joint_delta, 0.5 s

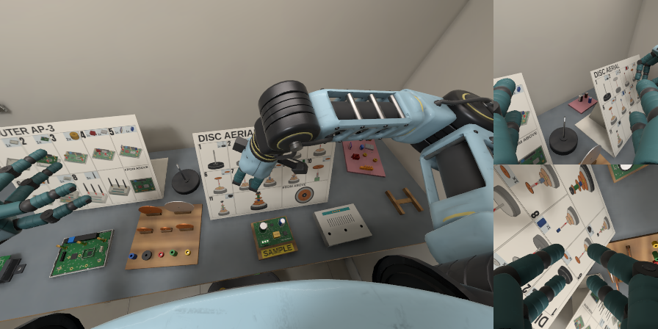R joints 86 39 -76 135 -101 91 119, 358 -46 1098, 28 19 -94, -88 43 -17, 21, tips 19 -18 131, 19 19 131, -19 19 131, -19 -19 131. L joints -27 16 59 140 -64 77 -134, 340 303 1180, 71 -70 -7, -70 -71 7, 112, tips 19 66 131, 19 -66 131, -19 -66 131, -19 66 131. Torso joints 767. Base. Camera 124 -9 1457, 57 -8 -81, -14 -99 0

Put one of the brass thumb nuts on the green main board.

R486826588554614524137499t500500500i500500500m500500500r500500500
